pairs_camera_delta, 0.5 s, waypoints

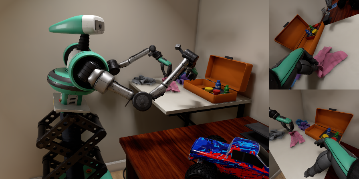R 275 -69 1315, -38 64 67, 76 -19 62, 96, tips 15 -12 123, 21 106 124, 4 106 125, -12 106 122, -28 104 102. L 233 -103 1654, 6 96 28, -90 -7 42, 0, tips 16 -39 125, 22 -53 127, 4 -48 125, -13 -47 122, -27 -49 109. Base. Camera 498, 1 -95 -31

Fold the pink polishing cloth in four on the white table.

R: position x=+0 y=-1 z=+0 rotation rx=+0.0 ry=-0.1 rz=+0.0 thumb thumb_x=+0 thumb_y=+0 thumb_z=+0 index index_x=+0 index_y=+0 index_z=+0 middle middle_x=+0 middle_y=+0 middle_z=+0 ring ring_x=+0 ring_y=+0 ring_z=+0 little little_x=+1 little_y=+0 little_z=+0 | L: position x=+0 y=+0 z=-1 rotation rx=+0.0 ry=+0.0 rz=+0.0 grip=+1 thumb thumb_x=+1 thumb_y=-19 thumb_z=-7 index index_x=-2 index_y=+12 index_z=-4 middle middle_x=+0 middle_y=+3 middle_z=-1 ring ring_x=+0 ring_y=-1 ring_z=+0 little little_x=+0 little_y=-1 little_z=+0 | base forward=+0 left=+0 turn_left=+0.0
